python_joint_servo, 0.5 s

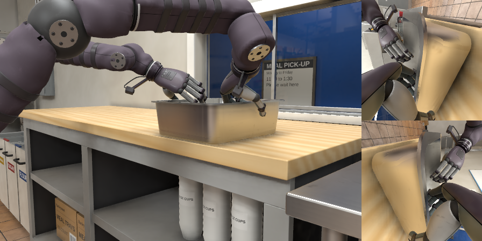R joints 13 28 -1 55 34 67 -133, 737 -375 473, 74 0 -67, 0 100 0, 48, tips 15 10 139, 21 74 140, 4 73 141, -12 74 136, -27 77 121. L joints -18 40 27 79 -45 25 -47, 737 -144 473, 74 0 -67, 0 100 0, 48, tips 15 -10 140, 21 -74 140, 4 -73 141, -13 -74 136, -27 -77 121. Torso joints 342. Camera 54 -863 537, 66 74 -11, 75 -66 -1
right.servo_j([0.230, 0.483, -0.015, 0.955, 0.599, 1.171, -2.324])
right.gripper.move(0.048)
right.move_thumb(0.015, 0.010, 0.139)
right.move_index(0.021, 0.074, 0.140)
right.move_middle(0.004, 0.073, 0.141)
right.move_ring(-0.012, 0.074, 0.136)
right.move_little(-0.027, 0.077, 0.121)
left.servo_j([-0.316, 0.691, 0.478, 1.375, -0.782, 0.429, -0.817])
left.gripper.move(0.048)
left.move_thumb(0.015, -0.010, 0.140)
left.move_index(0.021, -0.074, 0.140)
left.move_middle(0.004, -0.073, 0.141)
left.move_ring(-0.013, -0.074, 0.136)
left.move_little(-0.027, -0.077, 0.121)
torso.move(0.342)

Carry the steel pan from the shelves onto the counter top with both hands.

right.servo_j([0.240, 0.313, -0.022, 1.087, 0.607, 1.205, -2.327])
right.gripper.move(0.062)
right.move_thumb(0.015, 0.003, 0.139)
right.move_index(0.021, 0.081, 0.140)
right.move_middle(0.004, 0.081, 0.141)
right.move_ring(-0.012, 0.082, 0.136)
right.move_little(-0.027, 0.085, 0.121)
left.servo_j([-0.351, 0.519, 0.465, 1.527, -0.761, 0.436, -0.750])
left.gripper.move(0.062)
left.move_thumb(0.015, -0.003, 0.140)
left.move_index(0.021, -0.081, 0.140)
left.move_middle(0.004, -0.081, 0.141)
left.move_ring(-0.013, -0.082, 0.136)
left.move_little(-0.027, -0.085, 0.121)
